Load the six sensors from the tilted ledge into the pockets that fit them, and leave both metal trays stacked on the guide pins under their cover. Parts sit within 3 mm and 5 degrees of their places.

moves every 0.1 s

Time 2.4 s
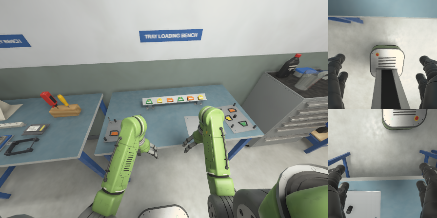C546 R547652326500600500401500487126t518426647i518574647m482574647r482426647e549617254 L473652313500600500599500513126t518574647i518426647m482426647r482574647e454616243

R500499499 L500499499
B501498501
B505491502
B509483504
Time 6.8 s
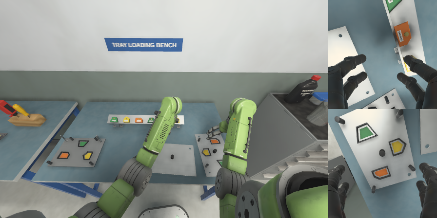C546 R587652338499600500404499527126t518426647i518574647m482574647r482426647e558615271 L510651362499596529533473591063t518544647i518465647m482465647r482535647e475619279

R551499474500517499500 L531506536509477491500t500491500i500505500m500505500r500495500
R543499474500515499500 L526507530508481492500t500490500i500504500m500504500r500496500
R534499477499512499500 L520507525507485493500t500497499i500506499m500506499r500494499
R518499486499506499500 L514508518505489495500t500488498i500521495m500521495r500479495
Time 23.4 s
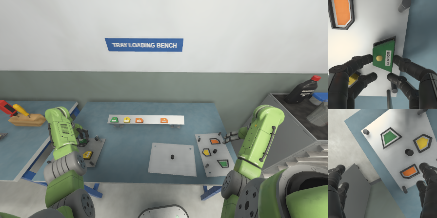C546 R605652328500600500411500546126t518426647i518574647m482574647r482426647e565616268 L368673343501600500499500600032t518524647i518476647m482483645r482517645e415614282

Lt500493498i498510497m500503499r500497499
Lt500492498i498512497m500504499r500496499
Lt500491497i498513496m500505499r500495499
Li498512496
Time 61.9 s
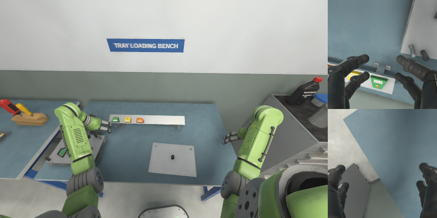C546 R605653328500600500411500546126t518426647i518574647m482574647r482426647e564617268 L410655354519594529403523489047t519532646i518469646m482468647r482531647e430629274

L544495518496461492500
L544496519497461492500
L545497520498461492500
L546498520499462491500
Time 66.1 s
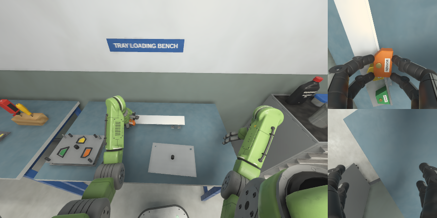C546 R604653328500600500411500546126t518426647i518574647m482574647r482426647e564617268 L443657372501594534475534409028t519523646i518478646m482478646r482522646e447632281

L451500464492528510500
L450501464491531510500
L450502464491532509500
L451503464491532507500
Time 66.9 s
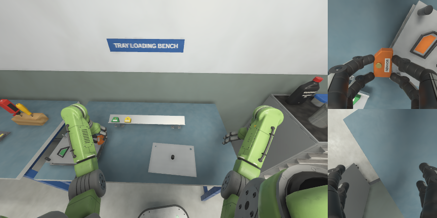C546 R605653328500600500411500546126t518426647i518574647m482574647r482426647e564617268 L400660340501600510406504467028t519523646i518478646m482478646r482522646e433627271

L457507468493526503500
L463507473494521502500
L470508477495517501500
L478508483497512501500
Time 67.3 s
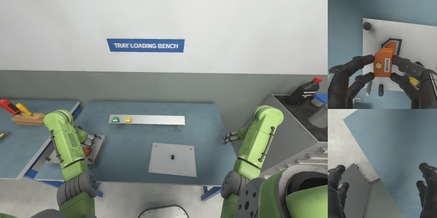C546 R605653328500600500411500546126t518426647i518574647m482574647r482426647e565617268 L385664329501600502400501496028t519523646i518479646m482478646r482522646e428624268

L486508488498508501500
L493504494
hold
hold
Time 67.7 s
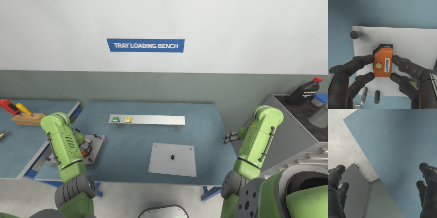C546 R605653328500600500411500546126t518426647i518574647m482574647r482426647e565617268 L383665327501600501400501501028t519523646i518478646m482478646r482522646e426624267

hold
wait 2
L501500499
hold
L501499499
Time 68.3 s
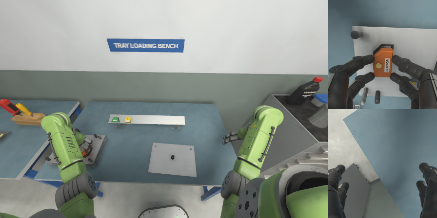C546 R605653328500600500411500546126t518426647i518574647m482574647r482426647e564617268 L383666327500600500400500501028t519523646i518478646m482478646r482522646e427624267

hold
hold
L500503499
L500507500499500500500
L500508500
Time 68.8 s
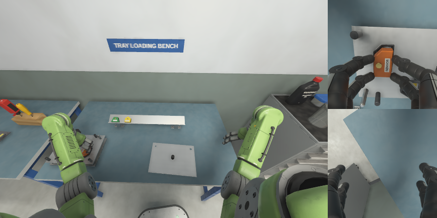C546 R605653328500600500411500546126t518426647i518574647m482574647r482426647e564617268 L383667327500600500400500501028t519523646i518478646m482478646r482522646e426625267

L500507499
L500506498
L500504499t500490497i500515495m500516495r500483495
L500505499t500497499i500505499m500506499r500494499
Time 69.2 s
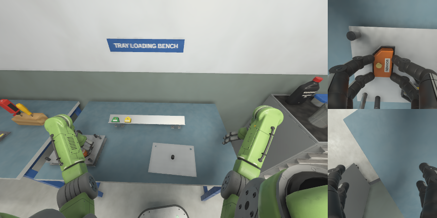C546 R605653329500600500411500546126t518426647i518574647m482574647r482426647e564617268 L383670327500600499400500501028t519523646i518479646m482478646r482523646e427626267

Lt500501500i500499500m500499500r500501500
L500501499t500501500i500499500m500499500r500501500
Lt500502500i500498500m500498500r500501500
L500501499t500502500i500498500m500498500r500502500
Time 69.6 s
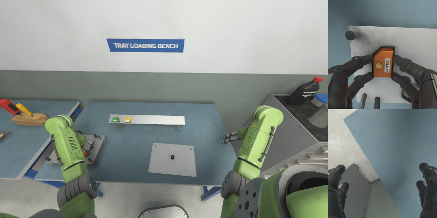C546 R605653329500600500411500546126t518426647i518574647m482574647r482426647e564617268 L383670327500600500400500501032t519525646i518477646m482476646r482525646e427627267

Lt500504500i500496500m500496500r500504500
Lt500502500i500497500
Lt500502500i500496500m500497500
L500495499t500502500i500496500m500497500r500503500
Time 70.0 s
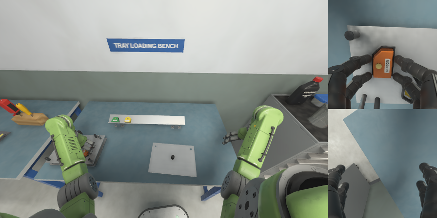C546 R605653328500600500411500546126t518426647i518574647m482574647r482426647e564617268 L383671327500600499400500501039t519528646i518473646m482472646r482528646e427627267

L500489499m500497500
L504483502501503500500
L512480509502509500500
L521481518504517501500
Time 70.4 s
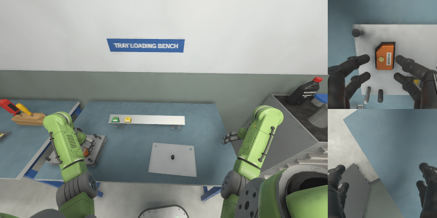C546 R605653328500600500411500546126t518426647i518574647m482574647r482426647e565617268 L385665329500600501400500507044t519530646i518470646m482470646r482530647e427624268

L531484526506524501500
L538487532508530501500
L541489536509535503500
L541491537510537504500
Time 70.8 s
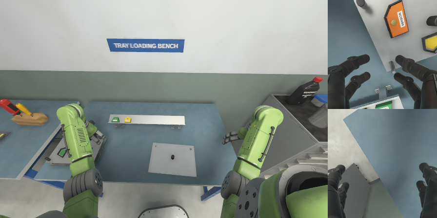C546 R605653328500600500411500546126t518426647i518574647m482574647r482426647e564617268 L399659343500599511412494547044t519530646i518470646m482470646r482530647e432623271

L541492537511538505500
L541493537511538507500
L541494537511537508500
L540496536510534508500
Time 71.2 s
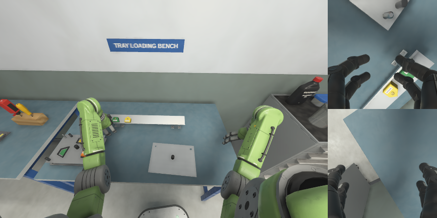C546 R605653328500600500411500546126t518426647i518574647m482574647r482426647e564617268 L417656360500597525451478584044t519530646i518470646m482470646r482530647e438624275

L537498533509531509500
L532499530508526508500
L527501526507521507500
L520503520506515505500
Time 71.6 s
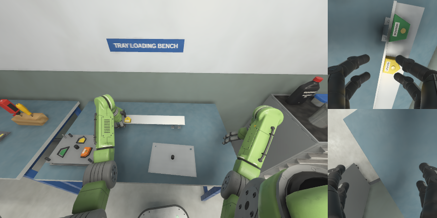C546 R605653328500600500411500546126t518426647i518574647m482574647r482426647e564617268 L431656374500594535490465593044t519530646i518470646m482470646r482530647e443623280

L513505514505510504500
L508505509503507502500
hold
hold
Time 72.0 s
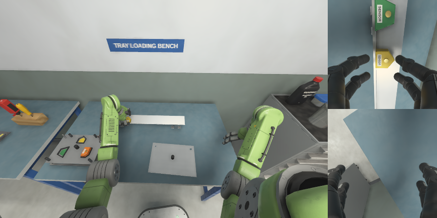C546 R605653328500600500411500546126t518426647i518574647m482574647r482426647e564617268 L435658379501592539502461592044t519530646i518470646m482470646r482530647e444624282

hold
hold
hold
L499500499
L498500499
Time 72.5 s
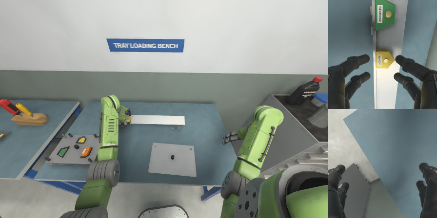C546 R605653328500600500411500546126t518426647i518574647m482574647r482426647e564617268 L435658379501592539502461592044t519530646i518470646m482470646r482530647e444624281

hold
hold
hold
L499504501501500501500
L499510503t500496499i500506499m500507499r500493499
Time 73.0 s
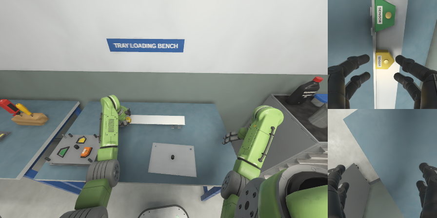C546 R605653328500600500411500546126t518426647i518574647m482574647r482426647e564617268 L434658379501592539502461592044t519530646i518470646m482470646r482530647e444624281

L499512504t500498500i500502500m500502500r500498500
L500511504t500497499i500504499m500505499r500495499
L500509503t500491498i500513497m500512497r500487497
L500507502t500497501i500503501m500503501r500497501
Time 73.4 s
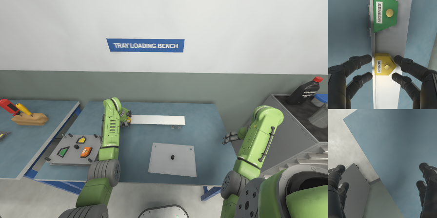C546 R605653328500600500411500546126t518426647i518574647m482574647r482426647e564617268 L434663381500592539502461592037t519527646i518473646m482474646r482526646e444625282

L500504501t500497501i500502501m500502501r500497501
Lt500502501r500501501
L499502500t500496499i500508498m500508498r500492498
Lt500495498i500509497m500509497r500490497
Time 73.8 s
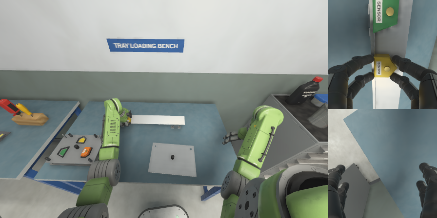C546 R605653328500600500411500546126t518426647i518574647m482574647r482426647e564617268 L434665382500592539502461592030t519524646i518478646m482478646r482522646e444625283

Lt500492498i500511497m500511497r500488497
Lt500492498i500511497m500512496r500487496
L500499499t500492498i500513497m500513496r500486496
L500494499t500491497i500514495m500514495r500485495
L499487499t500490497i500516495m500516495r500484495
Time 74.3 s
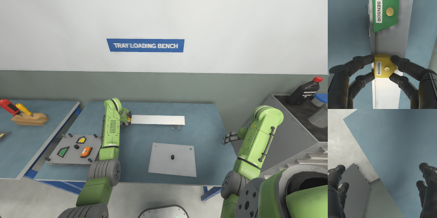C546 R605653328500600500411500546126t518426647i518574647m482574647r482426647e564617268 L434665382500592539502461592027t519522646i518479646m482479646r482521646e444625282

L494479497499499500500t500489496i500517494m500517494r500483494
L487475493498499500500i500518494m500518494r500481493
L475478487496500500500t499488495i500519493m500519493r500480492
L462486481494500500500t499487495i500520492m500520492r500479491
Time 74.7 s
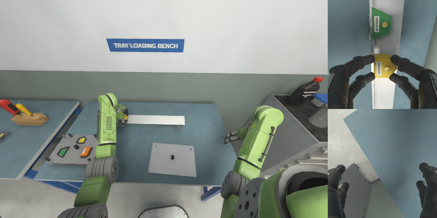C546 R605653328500600500411500546126t518426647i518574647m482574647r482426647e564617268 L429655379500593537502463593026t519521646i518479646m482480646r482521646e442622283

L454493477493500500500
L450497475492500500500
L449501475491500500500
L449502475491500501500
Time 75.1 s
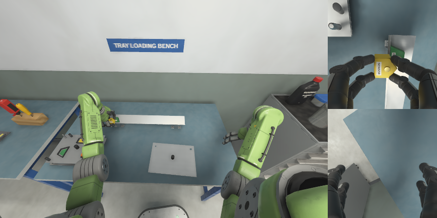C546 R605653328500600500411500546126t518426647i518574647m482574647r482426647e564617268 L412654370500596528501472596026t519521645i518479646m482480646r482520646e433618283

L450504475491500501500
L451506475491500501500
L451507476491500501500
L452508476491500500500
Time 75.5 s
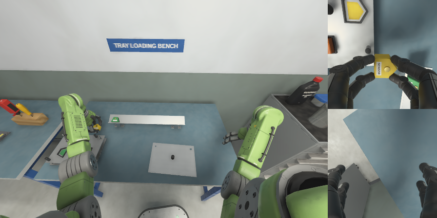C546 R605653328500600500411500546126t518426647i518574647m482574647r482426647e564617268 L388657358500599514502486599026t519521645i518479646m482480646r482520646e424613283

L455509477492500500500
L459509479494500501500
L466510482495500501500
L473509485496500501500
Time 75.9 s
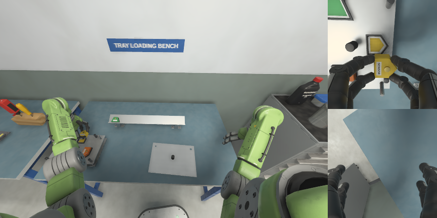C546 R605653328500600500411500546126t518426647i518574647m482574647r482426647e565617268 L371661349500600504502496600026t519521645i518479646m482480646r482520646e415609284

L481509489497500501500
L488508493498500501500
L495505496
hold
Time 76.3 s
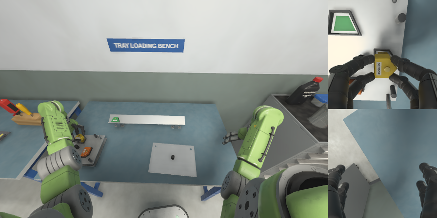C546 R605653328500600500411500546126t518426647i518574647m482574647r482426647e565617268 L364665346500600500502500600026t519521645i518479646m482480646r482520646e412608284

hold
hold
hold
hold
L501498500
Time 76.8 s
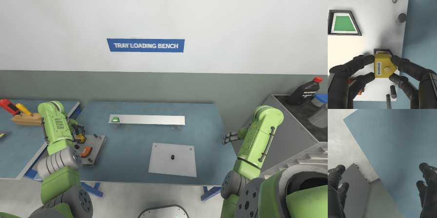C546 R605653328500600500411500546126t518426647i518574647m482574647r482426647e565617268 L364665346500600500502500600026t519521645i518479646m482480646r482520646e412608284

hold
hold
hold
L501505498
L501510498500499500500
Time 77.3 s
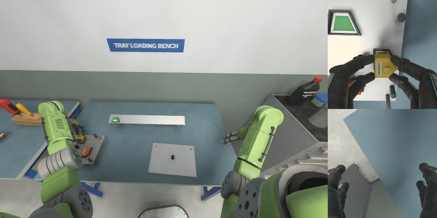C546 R605653328500600500411500546126t518426647i518574647m482574647r482426647e565617268 L365666346500600500502500600026t519521645i518479646m482480646r482520646e412608284

L501510498
L500507499
L500505499
L500504499t500490497i500516495m500516495r500483495
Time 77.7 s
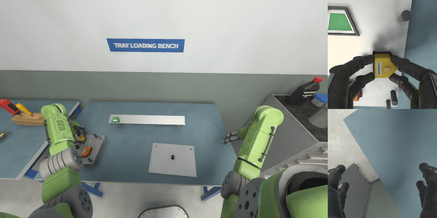C546 R605653328500600500411500546126t518426647i518574647m482574647r482426647e565617268 L365669346500600500501500600026t519521645i518479646m482480646r482520645e412610284

L501504499t500496499i500506499m500506499r500494499
L501502499t500501500i500499500m500499500r500501500
Lt500501500i500499500m500499500
Lt500502500i500498500m500498500r500502500
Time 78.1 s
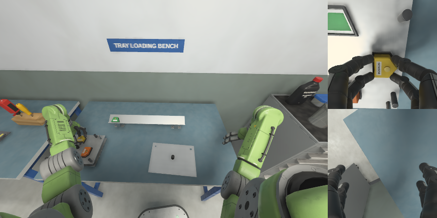C546 R605653328500600500411500546126t518426647i518574647m482574647r482426647e564617268 L365671346500600500501500600029t519523646i518477646m482478646r482522646e412610284

Lt500502500i500498500m500498500r500502500
Lt500504500i500497500m500497500r500503500
hold
L500497499i500497500m500497500r500503500
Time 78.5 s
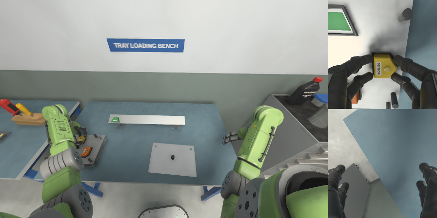C546 R605653328500600500411500546126t518426647i518574647m482574647r482426647e565617268 L365671346500600500501500600035t519527646i518475646m482475646r482525646e412611284

L500491499t500505500i500493500m500493500r500507500
L502484500
L511480504502500500500r500505500
L521478510504500500500
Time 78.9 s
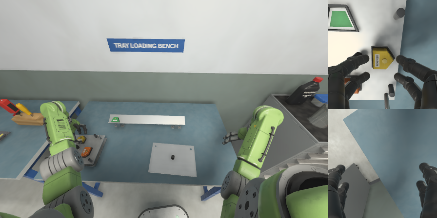C546 R605653328500600500411500546126t518426647i518574647m482574647r482426647e565617268 L368664347499600502501498600047t519532646i518468646m482469646r482531646e413609284

L533481517506500499500m500499500
L543484523509500499500r500501500
L548488526511500500500
L550489527511500500500
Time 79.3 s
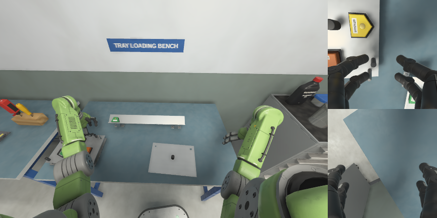C546 R605653328500600500411500546126t518426647i518574647m482574647r482426647e564617268 L385658358499599516501484599047t519532646i518468646m482468646r482532646e422613283

L551491528511501499500
L550493528512501499500t499501500
L546496526511500499500
L542497524510500499500
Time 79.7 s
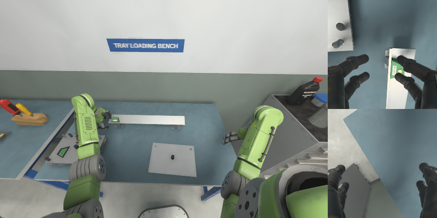C546 R605653328500600500411500546126t518426647i518574647m482574647r482426647e564617268 L406656371500595531501469595048t518532646i518468646m482468646r482532646e431619283

L536499521508500499500
L529502517506500499500
L520503514505500499500
L513505510
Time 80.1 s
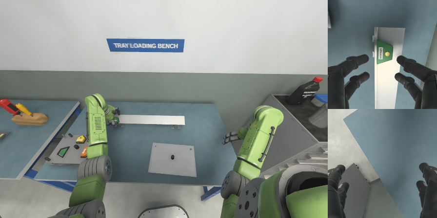C546 R605653328500600500411500546126t518426647i518574647m482574647r482426647e564617268 L416656378500593538501462593048t518533646i518468646m482468646r482532646e436622283

L506503505502500500500
L501501500
hold
hold
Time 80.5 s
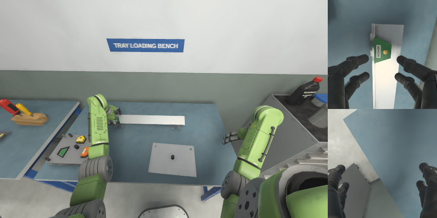C546 R605653328500600500411500546126t518426647i518574647m482574647r482426647e564617268 L418658379500592539501461592048t518533646i518468646m482468646r482532646e437622284

hold
hold
hold
L499500499
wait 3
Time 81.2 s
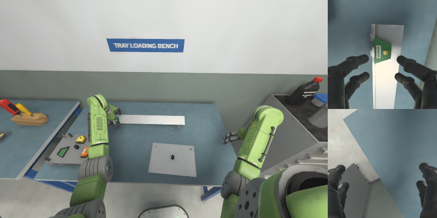C546 R605653328500600500411500546126t518426647i518574647m482574647r482426647e564617268 L417658380500592539501461592048t518533646i518468646m482468646r482532646e437622284

L499504501501501500500t500496500i500503500m500503500r500497500
L499510503i500507499m500507499r500494499
L499512504t500500501i500501500m500502500r500499500
L500511504t500498500i500504500m500504500r500496500
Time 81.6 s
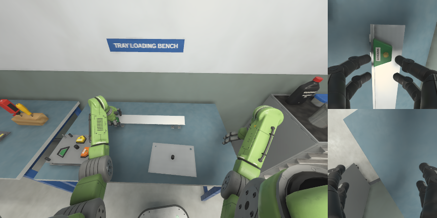C546 R605653328500600500411500546126t518426647i518574647m482574647r482426647e564617268 L417661381501592540502460592041t518530646i518472646m482472646r482528646e437623284

L500509503t500490498i500513497m500513497r500487497
L500507502t500498500i500502500m500502500r500498500
L500503501t500493499i500509498m500510498r500491498
L500503500t500496500i500506499m500504500r500496500
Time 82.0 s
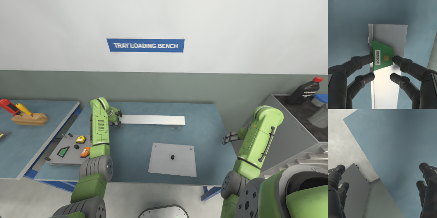C546 R605653328500600500411500546126t518426647i518574647m482574647r482426647e564617268 L417664382500592540502460592033t518525646i518476645m482478645r482522645e437623285

Lt500493498i500510498m500508498r500492498
Lt500492498i500512497m500507498r500493498
Lt500491498i500514497m500507498r500493498
Lt500490498i500515497m500506499r500494499
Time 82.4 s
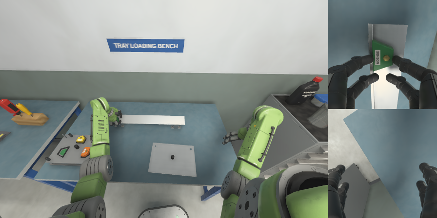C546 R605653329500600500411500546126t518426647i518574647m482574647r482426647e564617268 L417664383500592540502460592031t518524646i518477645m482487643r482514643e437623285

L500500499t500489498i500517496m500505499r500495499
L500495499t500488497i500518495m500505499r500495499
L498488498t500487496i500519494m500505498r500495499
L490482494499496498500t500484495i500522493m500507498r500493498
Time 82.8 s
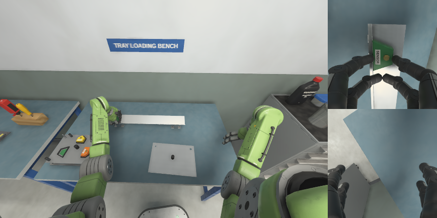C546 R605653328500600500411500546126t518426647i518574647m482574647r482426647e564617268 L417662382500592540502460592030t518524647i518477646m482493642r482508642e437622285

L481481486497490496500t500487496i500518495m500501500r500499500
L468485477495484494500t500490498i500513497m500497502r500503502
L458489471494479492500t500493498i500511497m500494502r500506502
L452493468493475491500t500495499i500506498m500492502r500507502
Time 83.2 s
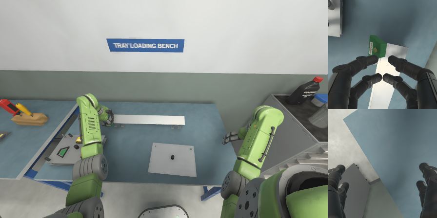C546 R605653328500600500411500546126t518426647i518574647m482574647r482426647e564617268 L407656375500593535483465592016t518517645i518485645m482492643r482509643e431620283

L450496466492472491500t500506502i500492503m500487504r500512504
L451498467491470492500i500491503m500490503r500510503
L469498479494480495500
L488499492
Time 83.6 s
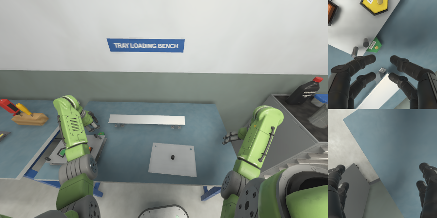C546 R605653328500600500411500546126t518426647i518574647m482574647r482426647e565617268 L387655362500597525443479580025t518521647i518480647m482480647r482520647e424618282

L499500498499499500500i500499500r500501500
hold
Li500499500m500499500
L500496499500497499500t500506500i500494500m500493500r500506500
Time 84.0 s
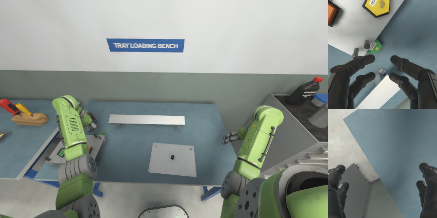C546 R605653328500600500411500546126t518426647i518574647m482574647r482426647e564617268 L387655361500597524443480579026t518521647i518479647m482479647r482521647e423617282

L500492499499493498500t500512500i500488500m500488500r500512500
L500491501497489498500t500513500i500486500m500486500r500514500
L500493504496485497500
L501503505494480496500
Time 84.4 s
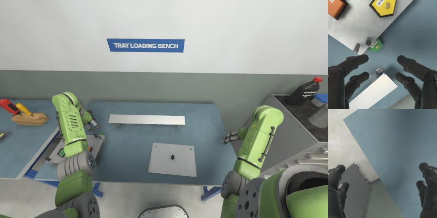C546 R605653328500600500411500546126t518426647i518574647m482574647r482426647e564617268 L387652362500598521430485570052t518534647i518466647m482466647r482534647e423614285

L501514506494475495500
L501522505493472496500
L500524504493471497500
L501523503493472497500
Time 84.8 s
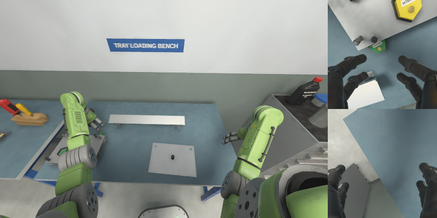C546 R605653328500600500411500546126t518426647i518574647m482574647r482426647e564617268 L387661364500599511408496539055t518535647i518464647m482464647r482536647e422613290

L501521503494475498500
L501518503495478499500
L501516502496481500500
L501513501497486500500
